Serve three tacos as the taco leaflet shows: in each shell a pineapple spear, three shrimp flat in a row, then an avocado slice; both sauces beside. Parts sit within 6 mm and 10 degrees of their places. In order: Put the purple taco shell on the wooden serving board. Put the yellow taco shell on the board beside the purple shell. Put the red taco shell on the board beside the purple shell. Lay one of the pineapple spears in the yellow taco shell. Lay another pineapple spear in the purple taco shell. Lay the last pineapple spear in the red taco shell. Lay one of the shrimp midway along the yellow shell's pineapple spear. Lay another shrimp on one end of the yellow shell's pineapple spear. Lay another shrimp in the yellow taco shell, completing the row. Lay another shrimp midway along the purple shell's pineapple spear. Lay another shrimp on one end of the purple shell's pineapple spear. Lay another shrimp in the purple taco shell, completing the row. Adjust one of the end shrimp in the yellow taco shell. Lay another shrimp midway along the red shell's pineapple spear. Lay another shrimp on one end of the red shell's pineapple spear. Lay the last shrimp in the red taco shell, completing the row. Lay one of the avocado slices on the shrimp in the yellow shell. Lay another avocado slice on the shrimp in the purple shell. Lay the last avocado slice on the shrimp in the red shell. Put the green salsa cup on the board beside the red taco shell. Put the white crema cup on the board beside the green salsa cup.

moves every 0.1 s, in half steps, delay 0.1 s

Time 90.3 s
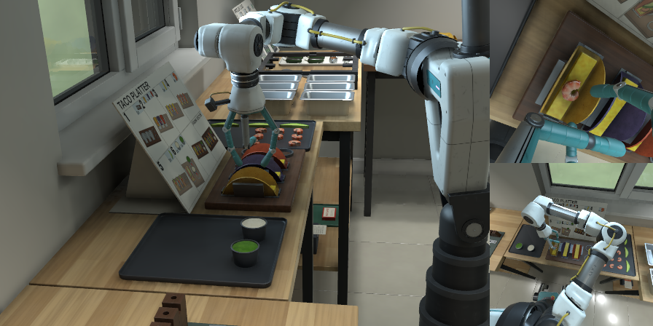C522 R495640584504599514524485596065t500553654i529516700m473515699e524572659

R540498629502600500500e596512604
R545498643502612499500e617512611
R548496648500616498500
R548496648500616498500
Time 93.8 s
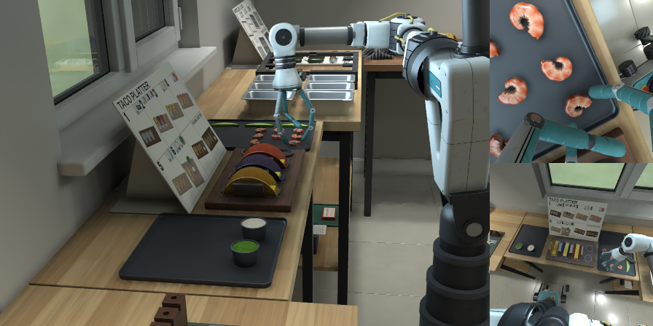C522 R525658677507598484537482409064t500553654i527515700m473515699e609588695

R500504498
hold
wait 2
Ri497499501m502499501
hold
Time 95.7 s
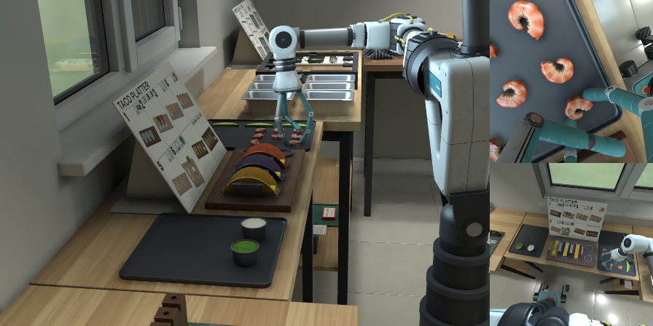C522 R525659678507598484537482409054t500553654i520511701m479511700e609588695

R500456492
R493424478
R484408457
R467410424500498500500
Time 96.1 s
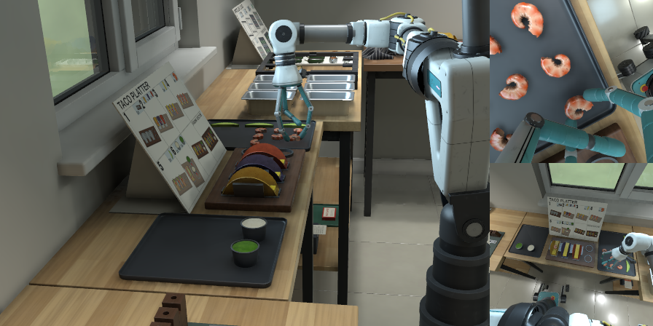C522 R524651676506598484537482409054t500553654i520512701m479512701e607587695

R454426394
R441452370
R436476357e392478496
R436492350e385476489
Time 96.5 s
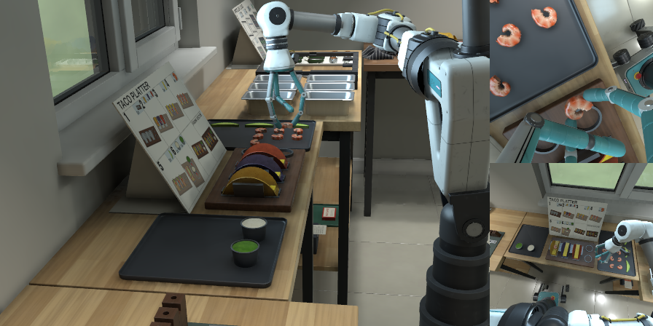C522 R516639658507598484538483409054t500553654i520512701m479512701e591584695

R436496349e380474479
R436498350e379474473
R434498350
R434498350
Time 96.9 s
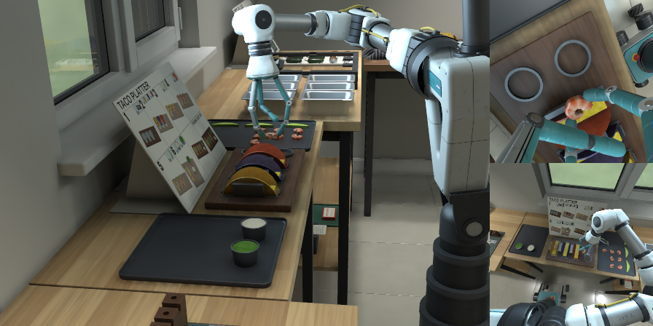C522 R504639632507598484538483409054t500553654i520512701m479512701e569579691

R434498350
R436500350
R437500355
R443500369500498502500
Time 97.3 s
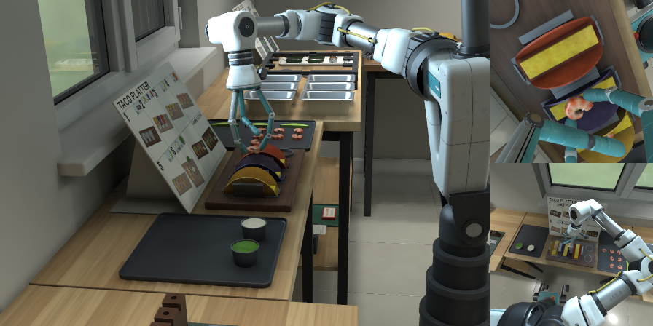C522 R492639607507598484538482409054t500553654i520512701m479512701e545576679

R453500390e419488435
R469498425
R484498455
R495498480
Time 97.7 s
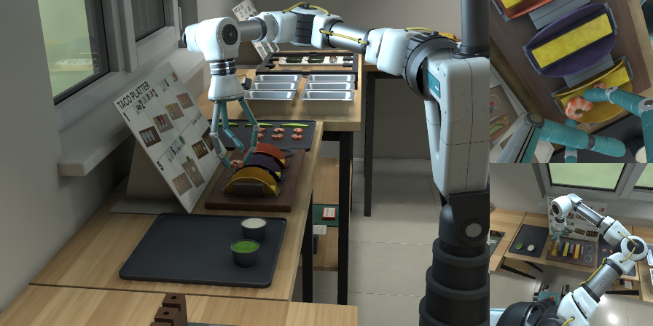C522 R483640589507599484539483409054t500553654i520512701m479512701e533574669

hold
hold
hold
hold
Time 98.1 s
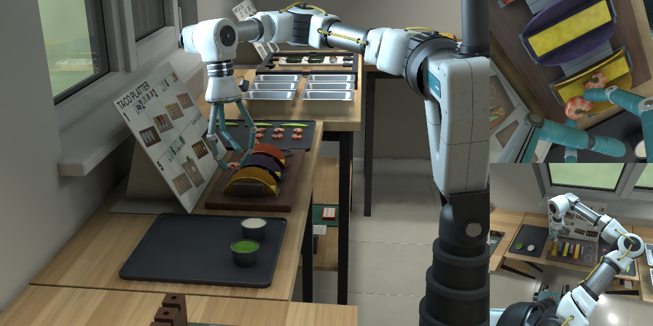C522 R483640588507598484539483409054t500553654i520512701m479512701e533574669

R500506498
R500518500500502500500
R500532500
R500540500
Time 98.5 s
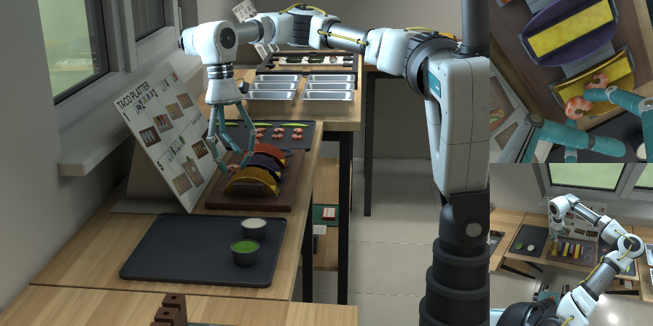C522 R483643588507598484538482409054t500553654i520512701m479512701e533576669

R500540498
R502536499
R503524497
R502514499
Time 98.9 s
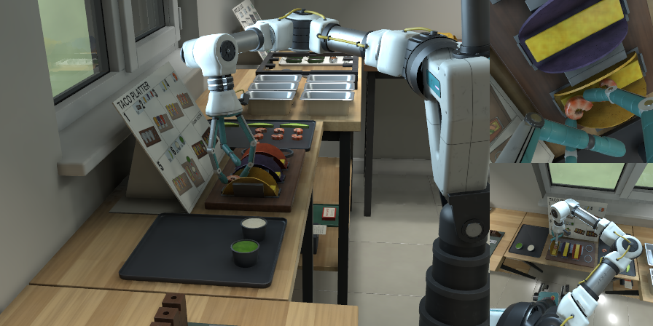C522 R482649588507598484538482409054t500553654i520512701m479512701e533578669

hold
hold
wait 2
Ri502501499m497502500
hold
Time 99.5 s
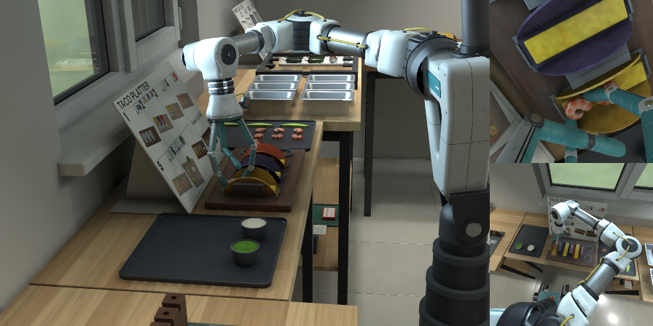C522 R482650588507598484538482409054t500553654i520512701m479512701e533579669

Ri502501499m497502500
Ri501500499m497502500
Ri500499500
Rm498501499
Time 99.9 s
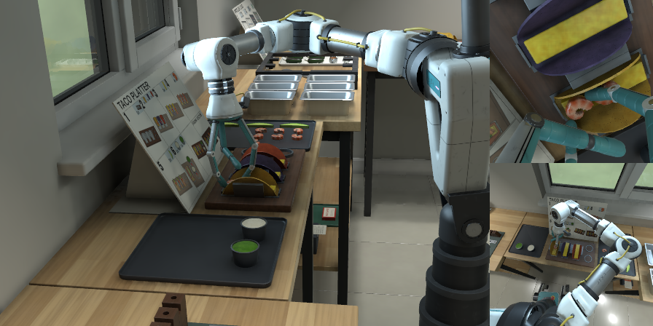C522 R482650588507598484538482409059t500553654i522512700m474515700e533579669

Ri499500500m499501499
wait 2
R501478496
R503458497
R503440497
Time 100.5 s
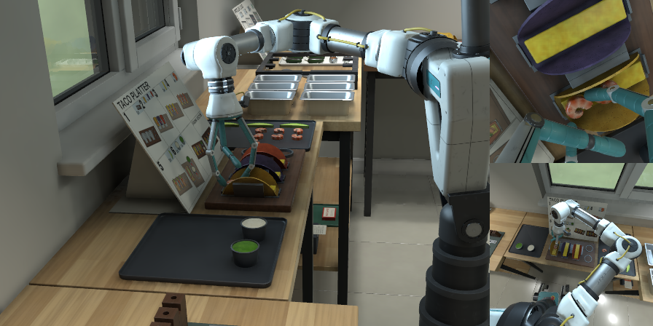C522 R482648588507598484538482409059t500553654i521512699m473515700e533578669

R502440499
R503456505500496500500
R505478514500488500500
R514492543500470500500
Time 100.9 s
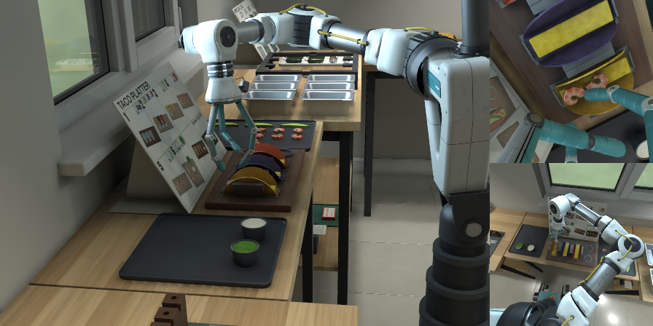C522 R483640589507598484540482410059t500553654i521512699m473515700e533575669

R522496571500450500500
R532496605500428500500e555508546
R539496629500412500500e564510551
R543498642500402498500e572510552
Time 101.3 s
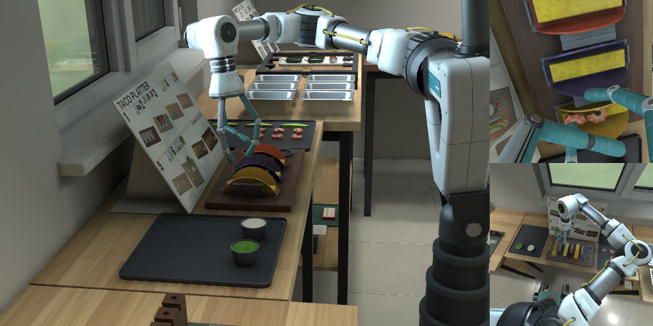C522 R488640606512598487570482431059t500553654i521512699m473515700e542576677

R546498647502398499500e578508552
R546500647502396500500
R547504645502394500500
R549510646502394499500
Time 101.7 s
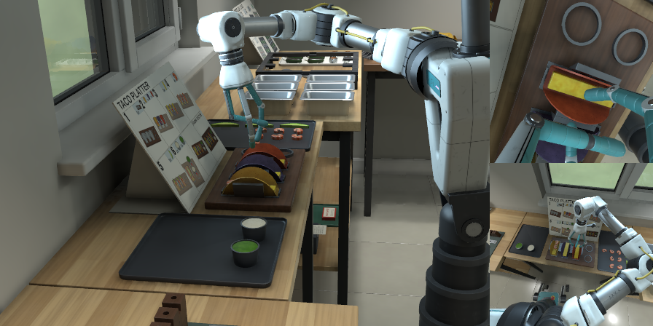C522 R496640632517599496597483485059t500553654i521512699m473515700e556578685

R548516648502394499500
R548520648502396500500
R550524648502396500500
R550528648502394500500
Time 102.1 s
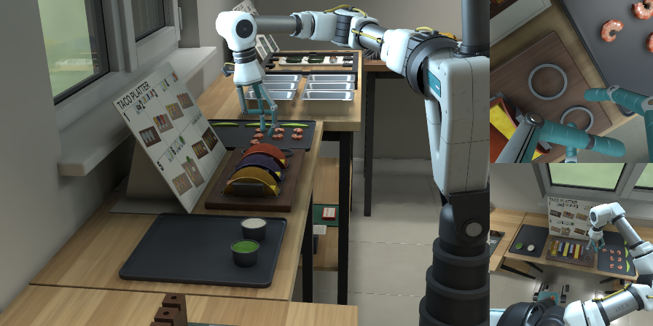C522 R504644659515599507588483545059t500553654i521512699m473515700e573581692

R550530648502394499500
R551530646502396499500
R549528644502398500500
R546526631502408500500
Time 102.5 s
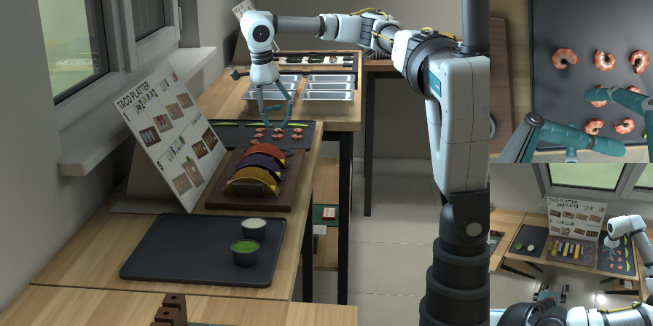C522 R512650685508599515546483587059t500553654i521512699m473515700e592585696

R539522610502422500500
R527516575502446500500
R516510543502466500500
hold
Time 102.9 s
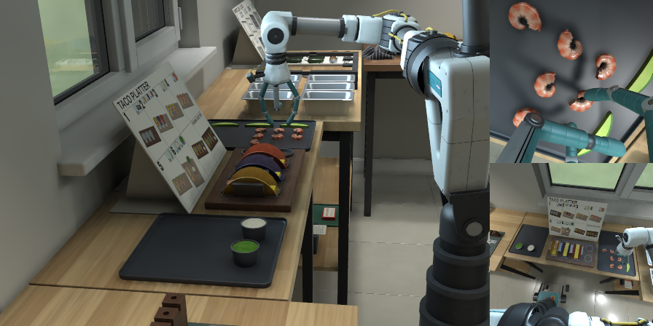C522 R517653701502599517511483598059t500553654i521512699m473515700e604586696

hold
hold
R500496498500500500500
hold
hold
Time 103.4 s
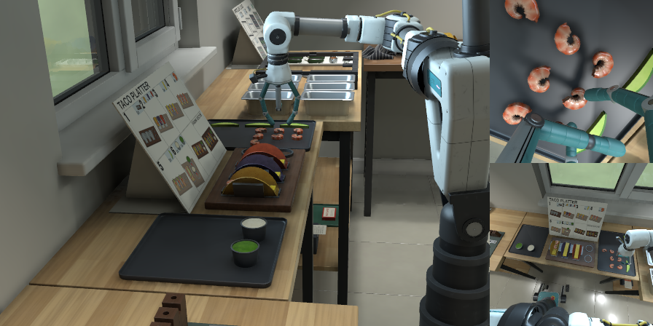C522 R517654702501598518508482598059t500553654i521512699m473515700e605587695

Ri506503500
hold
hold
hold
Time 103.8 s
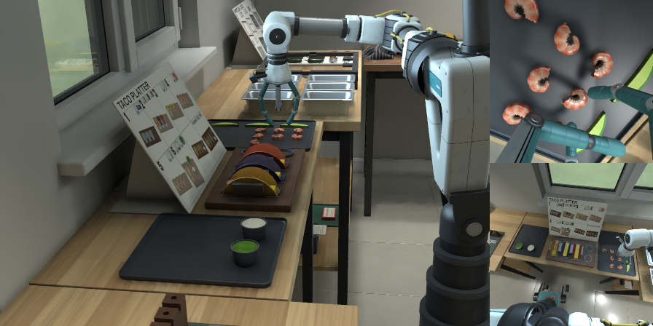C522 R517653702501598517508483598064t500553654i527515699m473515700e605587695

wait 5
R501506496500502500500
R501516494
R501524494500502500500
R501524496
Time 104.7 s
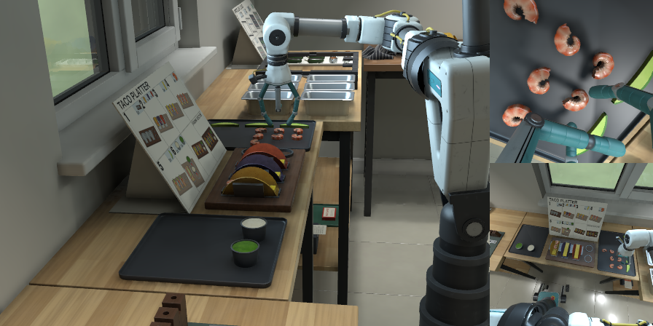C522 R517655702502598517509483598064t500553654i527515699m473515700e605587696

R503518497
R501510496
R503504497
hold
